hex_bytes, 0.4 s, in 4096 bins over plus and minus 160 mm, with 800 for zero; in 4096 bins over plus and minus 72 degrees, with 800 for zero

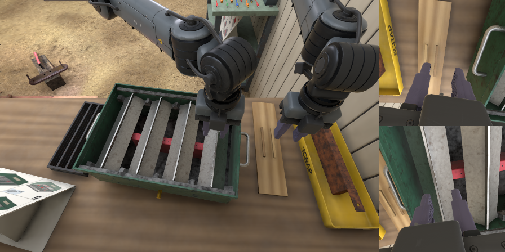R 59 420 238, 0 100 0, -98 0 17, 30. L 239 417 228, 0 100 -1, -98 0 18, 34. Base. Camera 640, -1 86 51, 100 1 0

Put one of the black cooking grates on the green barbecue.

846C887AF800800800BA3800800800800800800A35800800800
